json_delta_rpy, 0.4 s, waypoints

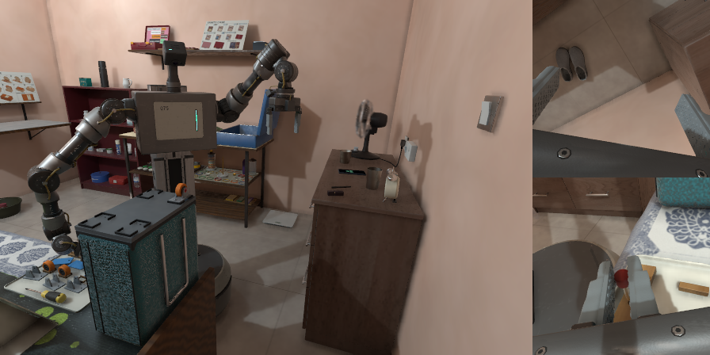R 207 -332 546, 28 90 -33, 95 -30 0, 14. L 563 289 1129, 0 0 -100, 0 100 0, 110. Base. Camera 1456 -284 1293, -83 47 -32, 48 88 3

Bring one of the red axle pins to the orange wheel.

{"right": {"position": {"x": 9.2, "y": 1.8, "z": 88.2}, "rotation": {"roll": -1.8, "pitch": 12.3, "yaw": 1.8}, "grip": 0.00}, "left": {"position": {"x": 0.1, "y": 0.3, "z": -0.1}}}
